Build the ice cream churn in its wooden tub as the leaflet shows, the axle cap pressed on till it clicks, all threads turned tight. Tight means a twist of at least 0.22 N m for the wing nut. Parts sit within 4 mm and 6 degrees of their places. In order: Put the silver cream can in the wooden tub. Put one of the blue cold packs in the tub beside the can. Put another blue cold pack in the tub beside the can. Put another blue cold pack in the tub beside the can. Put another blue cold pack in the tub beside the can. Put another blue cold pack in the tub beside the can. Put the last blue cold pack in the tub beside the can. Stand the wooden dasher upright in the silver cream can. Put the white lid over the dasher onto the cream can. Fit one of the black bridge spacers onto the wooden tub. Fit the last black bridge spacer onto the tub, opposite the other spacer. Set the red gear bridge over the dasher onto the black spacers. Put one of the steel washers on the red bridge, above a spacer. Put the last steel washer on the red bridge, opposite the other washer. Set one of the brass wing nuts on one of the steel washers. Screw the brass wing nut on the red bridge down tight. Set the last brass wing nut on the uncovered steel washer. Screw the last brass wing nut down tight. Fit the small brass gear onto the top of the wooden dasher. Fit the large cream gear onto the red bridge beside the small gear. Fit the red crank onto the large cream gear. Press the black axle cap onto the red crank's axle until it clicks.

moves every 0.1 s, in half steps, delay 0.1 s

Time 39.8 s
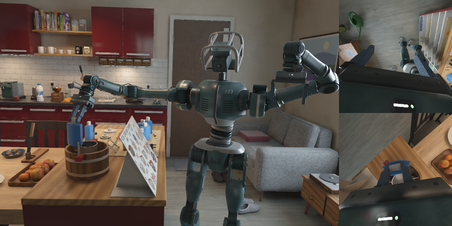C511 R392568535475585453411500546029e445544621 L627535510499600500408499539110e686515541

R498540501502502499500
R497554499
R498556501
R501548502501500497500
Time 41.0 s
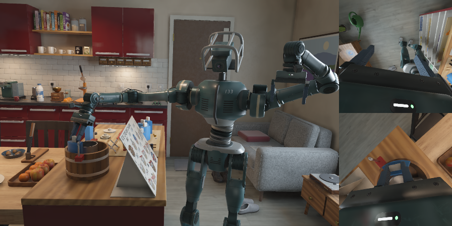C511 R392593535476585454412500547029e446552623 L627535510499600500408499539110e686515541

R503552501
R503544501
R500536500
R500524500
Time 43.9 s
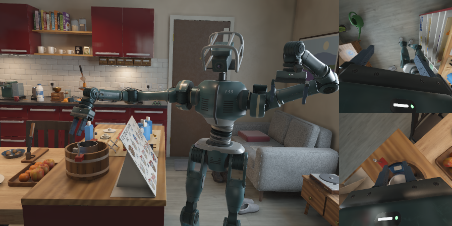C511 R392584535476585454412500547037e445549623 L627535510499600500408499539110e686515541

B500500497
B500500497
B500500496
B500500496
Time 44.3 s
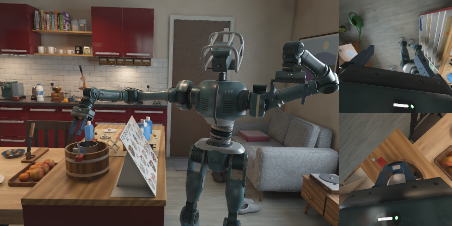C511 R391584537475585454412500548037e446549624 L626535510499600500408499540110e685515540

B500500495
B500500495
B499500494
B499500494
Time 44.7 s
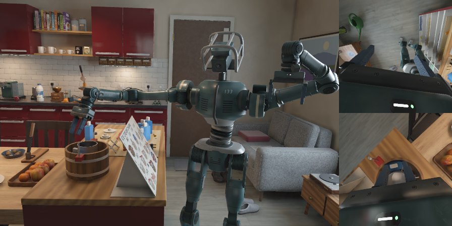C511 R390584540474585455413500550037e446549626 L624535509499600500409499541110e684515539

B500500493
B500500493
R500500500 B500500493
B500500492
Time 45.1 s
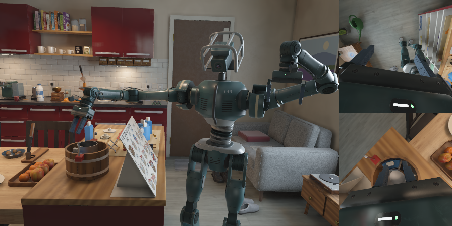C511 R388584544474585455414500551037e446549629 L622535508499600500410499543110e683515537

B500500492
B500500492
B500500492
B499500491
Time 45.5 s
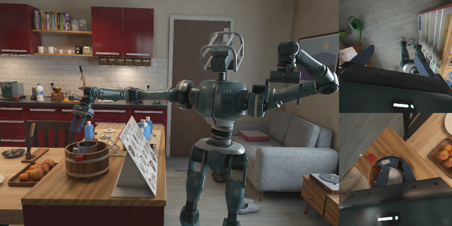C511 R386584550472585456415500553037e446549633 L619535507499600500411499545110e680515534

B499500491
B500500491
B500499491
B500499491
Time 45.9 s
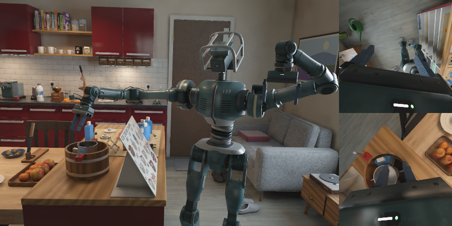C511 R385584555471585457417500555037e447549636 L617535507499600500412499548110e679515532

R500500500 B500500491
B500500491
B500500492
B499500492
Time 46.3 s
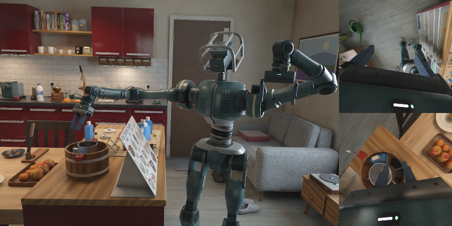C511 R383584560470585457418500558037e447549640 L613535506499600500413499550110e676515530

B499500492
B500500492
B500500492
B500500493
